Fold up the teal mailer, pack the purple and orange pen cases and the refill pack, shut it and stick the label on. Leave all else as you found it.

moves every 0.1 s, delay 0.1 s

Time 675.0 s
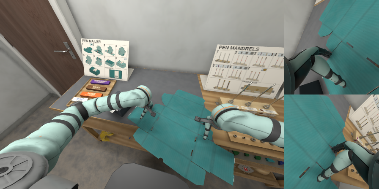C548 R577625297495596471551527582080t513490603i518588605m502587606e627567245 L502624323477596483449474418081t513510603i518411604m504411606e428592306

R496500519500490500500i500501500m502502500 L489501494499490501500i500505501e495501498
R497500520500491501500m502504500 L491501496499491501500
R498500520500491501500i499502499m501505499 L493500497499492500500i499504501m499500500
R499500520500491500500m501506499 L495500498499492500500i499505502
R499500519500492500500i500503499m501507499 L496500498499492501500i499505502m500498500
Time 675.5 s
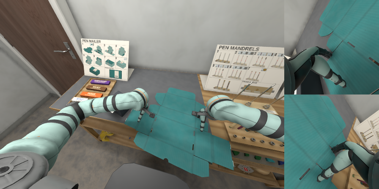C548 R576625308500595470535528589080t513490603i518587605m504585606e624569250 L497625320481596479464473411081t513511603i518416605m503412606e424591305

R500500518500493500500m501507500 L497500499499493501500i499505501
R500500516500494501500i501504499m500507500 L498501499499493500500
R501500513500495501500 L498501499499494500500
R500501511500495500500i500501500m500507499 L499501499499496501500
R500501508 L499501499499497501500m499500500
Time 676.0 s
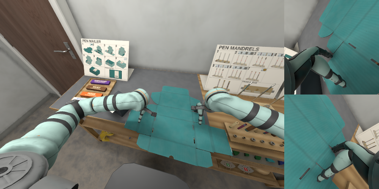C548 R576624316503596471525528593080t513489603i518589604m504588606e621571254 L497624320483596477475473407081t513511603i517421606m504410605e424589306

R500501505500498500500 Li501500500
Rm500507499 L499501500499499500500
Li501499500
Lm499500500
hold
R500499500 L499499499m499500500
R500494500m501507498 L499490500m499500500
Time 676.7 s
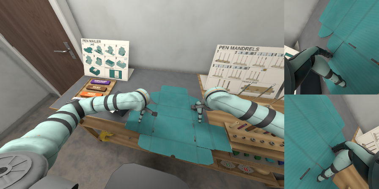C548 R576624318504596471523527594080t513489603i518589604m503589605e621572255 L497624319484596476477473407081t513511603i517422606m504410605e425589307

R501487502499500501500e500497501 L500481497500501500500
R503484509500500502500m500498500 L508481483501504499500i500494499m501500500
R505487518500501503500m500495501 L517485467501508498500i500491498m501500500
R508492529500502505500m500495501 L524490456500511497500i500492498e523501505
R510497538501502506500 L527495451500513496500e529507503
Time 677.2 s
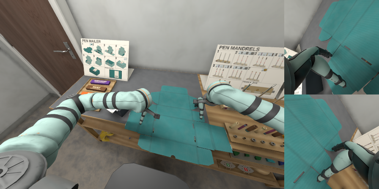C548 R578619323501596470522529593080t513489603i518590604m504593604e620570256 L500618312483596478470474408081t513511603i518415605m503410605e428583310

R510499542502502506500 L527497450501514496500e533506502
R510500542502502506500 L527497450501513496500e537504501
R510498541502502506500 L527496449500513496500e541504498
R510499541502502506500 L526496448500513496500e543504495
R510499542502502506500 L527496448500513496500e546499494
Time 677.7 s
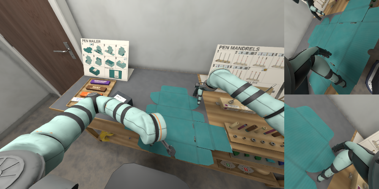C548 R583619345488595471522531592080t513489603i518590604m504590605e610572267 L516616285485598484447479418081t513511603i518411604m504410605e448585311

R509499539502502506500 L525496453500513496500e544492495
R505499523502501503500 L515497471500508497500
L504498490
hold
hold
